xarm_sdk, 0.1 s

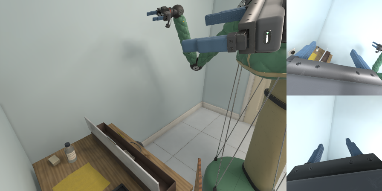R 683 -271 1458, 87 48 -9, -47 79 -38, 71. L 582 593 1448, 81 -57 -15, -52 -81 28, 110. Camera 674 934 1487, 7 -89 -45, -100 -5 -6
right.set_servo_cartesian([683.2, -271.4, 1458.4, -102.5, 66.9, -72.9])
right.set_gripper_position(552)
left.set_servo_cartesian([581.5, 592.6, 1447.5, 117.8, -71.7, 28.0])
left.set_gripper_position(850)

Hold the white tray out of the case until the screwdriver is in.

right.set_servo_cartesian([697.2, -251.3, 1426.0, -108.1, 63.0, -75.4])
right.set_gripper_position(251)
left.set_servo_cartesian([597.3, 572.9, 1416.3, 123.3, -68.5, 26.4])
